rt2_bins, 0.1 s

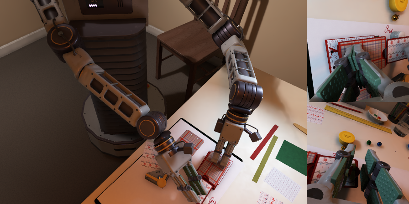R 795 269 70, 72 49 -49, 61 -79 10, 21. L 686 375 47, 43 -24 -87, 77 -41 49, 0. Camera 1013 133 738, -65 4 -76, 7 100 0

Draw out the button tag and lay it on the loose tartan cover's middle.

0 131 126 129 128 128 128 220 128 128 128 128 128 128 255
